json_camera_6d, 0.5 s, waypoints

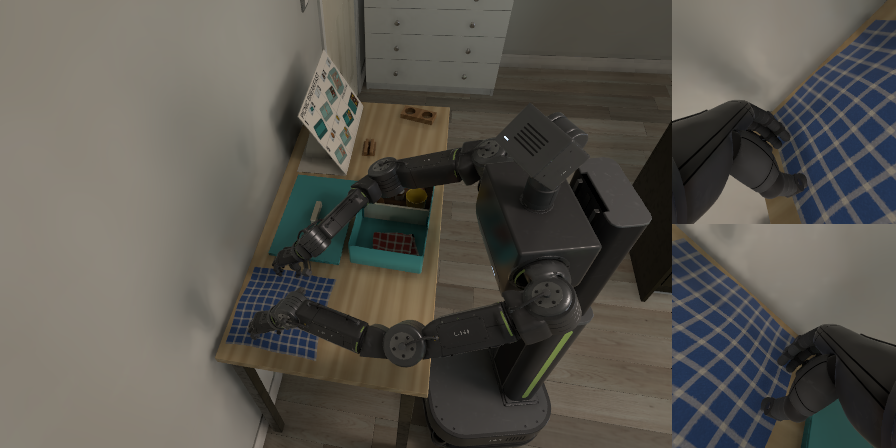R -144 152 1413, 6 63 78, -97 -14 19, 40, tips 13 13 104, 18 65 105, 3 66 105, -11 66 102, -23 67 92. L -187 298 1298, 6 63 78, 97 14 -19, 40, tips 13 -13 104, 18 -66 105, 3 -65 105, -10 -66 102, -23 -68 92. Base. Camera 1229, -7 -63 -77
{"right": {"position": [-0.144, 0.152, 1.413], "rotation": [-0.229, 0.767, -0.600, -0.972, -0.145, 0.186], "gripper": 0.040, "thumb": [0.013, 0.013, 0.104], "index": [0.018, 0.065, 0.105], "middle": [0.003, 0.066, 0.105], "ring": [-0.011, 0.066, 0.102], "little": [-0.023, 0.067, 0.092]}, "left": {"position": [-0.187, 0.298, 1.298], "rotation": [0.230, -0.766, 0.600, 0.971, 0.143, -0.190], "gripper": 0.040, "thumb": [0.013, -0.013, 0.104], "index": [0.018, -0.066, 0.105], "middle": [0.003, -0.065, 0.105], "ring": [-0.010, -0.066, 0.102], "little": [-0.023, -0.068, 0.092]}, "base": [0.000, 0.000, 0.000]}

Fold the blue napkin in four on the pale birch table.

{"right": {"position": [-0.144, 0.154, 1.411], "rotation": [-0.229, 0.767, -0.599, -0.972, -0.145, 0.185], "gripper": 0.040, "thumb": [0.013, 0.014, 0.104], "index": [0.018, 0.065, 0.105], "middle": [0.003, 0.065, 0.105], "ring": [-0.011, 0.066, 0.102], "little": [-0.023, 0.067, 0.092]}, "left": {"position": [-0.189, 0.299, 1.297], "rotation": [0.228, -0.766, 0.601, 0.972, 0.143, -0.186], "gripper": 0.040, "thumb": [0.013, -0.013, 0.104], "index": [0.018, -0.066, 0.105], "middle": [0.003, -0.066, 0.105], "ring": [-0.010, -0.066, 0.102], "little": [-0.023, -0.068, 0.092]}, "base": [0.000, 0.000, 0.000]}
